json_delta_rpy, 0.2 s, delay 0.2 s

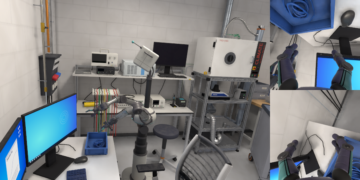R 547 -31 1030, 79 -25 -56, -61 -40 -69, 70, tips 0 -41 96, 8 40 97, -8 40 97. L 438 192 968, 64 -30 -71, 42 91 0, 70, tips 0 41 96, 8 -40 97, -8 -40 97. Camera 500 1701 1756, -21 -94 -26, -98 20 8

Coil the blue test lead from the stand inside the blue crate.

{"done": true}
